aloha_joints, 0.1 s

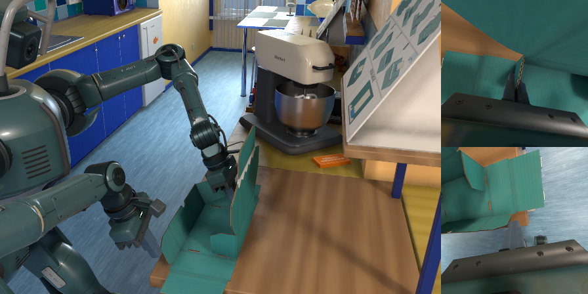R joints 104 48 -105 130 -105 65 -93, 403 -113 55, 34 23 -91, 3 -97 -23, 0. L joints 110 36 -124 104 74 -53 70, 539 162 18, 44 -4 -90, -8 -100 0, 2. Torso joints 329. Base. Camera 685 -839 658, -17 89 -42, 98 20 1
[1.923, 0.635, -2.165, 1.820, 1.299, -0.931, 1.218, 0.02, 1.814, 0.844, -1.834, 2.273, -1.831, 1.133, -1.625, 0.00, 0.329, 0.000, 0.000, 0.000]

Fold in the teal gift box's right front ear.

[1.888, 0.621, -2.178, 1.789, 1.297, -0.911, 1.207, 0.00, 1.801, 0.715, -1.820, 2.334, -1.924, 1.192, -1.425, 0.00, 0.328, 0.000, 0.000, 0.000]
